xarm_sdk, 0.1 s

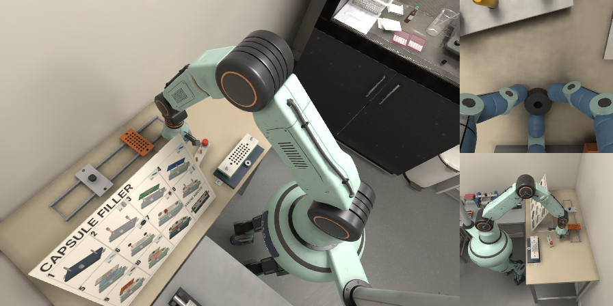R 352 -367 18, 0 0 -100, 97 24 0, 26, tips 0 -19 147, 19 11 147, -19 11 146. Base. Camera 335 93 812, -19 -45 -87, -98 17 13
arm.set_servo_cartesian([351.7, -367.4, 18.0, 179.7, 0.0, 104.2])
arm.set_gripper_position(155)
arm.move_thumb(0.0, -19.2, 146.9)
arm.move_index(18.6, 10.7, 146.5)
arm.move_middle(-19.1, 11.0, 146.5)
base.move(0.0, 0.0, 0.0)

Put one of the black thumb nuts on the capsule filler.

arm.set_servo_cartesian([351.8, -367.3, 17.8, 179.7, 0.0, 104.2])
arm.set_gripper_position(47)
arm.move_thumb(0.0, -13.2, 146.9)
arm.move_index(14.7, 8.7, 146.5)
arm.move_middle(-15.1, 9.0, 146.5)
base.move(-0.1, -0.1, 0.0)
